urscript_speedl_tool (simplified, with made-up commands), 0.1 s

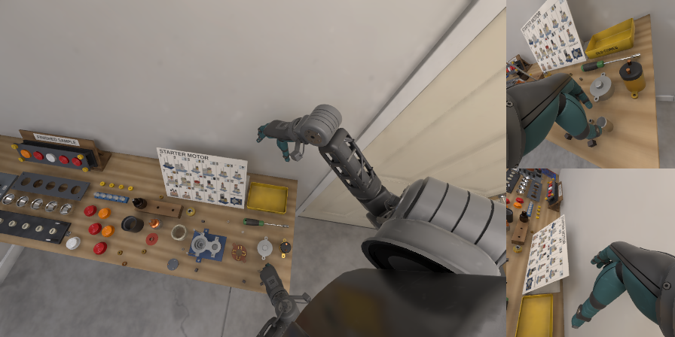R 66 558 338, 0 100 0, -75 0 66, 96, tips 15 -12 123, 21 106 124, 4 106 125, -13 107 122. L 75 943 -51, 0 100 0, 47 0 -88, 23, tips 15 -20 125, 15 -73 125, 7 -43 74, -10 -40 66. Base. Camera 1027, 0 90 43, 100 0 0

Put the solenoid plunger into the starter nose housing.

right: speedl(in_tool([0.000, 0.000, 0.000, 0.00, 0.00, 0.00]), a=5)
right: rq_move(0)
right: set_thumb([0.000, 0.000, 0.000])
right: set_index([0.000, 0.000, 0.000])
right: set_middle([0.000, 0.000, 0.000])
right: set_ring([0.000, 0.000, 0.000])
left: speedl(in_tool([0.003, 0.001, 0.100, 0.00, 0.00, 0.00]), a=5)
left: rq_move(193)
left: set_thumb([0.000, 0.000, 0.000])
left: set_index([0.000, 0.000, 0.000])
left: set_middle([0.000, 0.000, 0.000])
left: set_ring([0.000, 0.000, 0.000])
set_base([0.000, 0.000, 0.00])
